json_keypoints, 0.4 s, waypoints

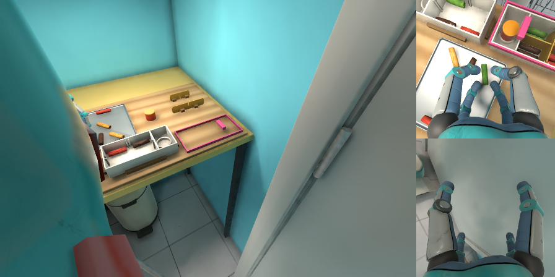R 188 -365 689, 73 16 -66, 38 -91 20, 126, tips 0 -73 123, 72 0 123, 0 72 123, -72 0 123. L 89 561 910, 16 -54 -83, -55 -75 38, 29, tips 0 21 123, 21 0 123, 0 -22 124, -21 0 124. Base. Head 52 43. Camera 126 65 1236, 45 57 -68, 78 -62 0
{"right": {"points": [100.8, -383.6, 768.9, 161.0, -298.4, 674.9, 215.9, -430.7, 703.5], "thumb": [0.0, -72.6, 123.2], "index": [72.4, 0.0, 123.3], "middle": [0.0, 72.4, 123.3], "ring": [-72.4, 0.0, 123.3]}, "left": {"points": [69.7, 625.7, 1009.6, 75.1, 543.0, 919.4, 102.3, 579.8, 900.8], "thumb": [0.0, 21.1, 123.4], "index": [21.1, 0.0, 123.3], "middle": [0.0, -21.7, 123.5], "ring": [-21.5, 0.0, 123.6]}, "base": [0.0, 0.0, 0.000], "head": [0.899, 0.752]}

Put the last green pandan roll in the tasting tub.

{"right": {"points": [101.1, -383.6, 768.8, 161.3, -298.3, 674.8, 216.1, -430.6, 703.4], "middle": [0.0, 72.3, 123.3]}, "left": {"points": [66.8, 625.4, 991.3, 77.7, 542.6, 901.6, 101.9, 581.1, 882.6], "index": [20.8, 0.0, 122.7], "middle": [0.0, -21.5, 122.9], "ring": [-21.2, 0.0, 123.5]}, "base": [0.2, 0.0, 0.000], "head": [0.897, 0.750]}
